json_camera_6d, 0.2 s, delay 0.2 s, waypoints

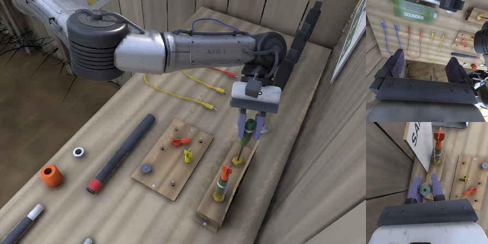R 142 22 616, -14 98 15, -98 -15 9, 22. L 209 -330 641, -2 60 80, -50 69 -53, 94. Base. Camera 676, 2 -60 -80
{"right": {"position": [0.142, 0.022, 0.616], "rotation": [-0.111, 0.132, -0.985, -0.984, -0.151, 0.091], "gripper": 0.022}, "left": {"position": [0.209, -0.330, 0.641], "rotation": [0.868, 0.407, -0.284, -0.496, 0.687, -0.532], "gripper": 0.094}, "base": [0.000, 0.000, 0.000]}

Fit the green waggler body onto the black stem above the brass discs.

{"right": {"position": [0.141, 0.056, 0.662], "rotation": [-0.106, 0.123, -0.987, -0.985, -0.148, 0.087], "gripper": 0.012}, "left": {"position": [0.209, -0.331, 0.641], "rotation": [0.868, 0.407, -0.284, -0.496, 0.687, -0.532], "gripper": 0.094}, "base": [-0.001, 0.000, 0.000]}
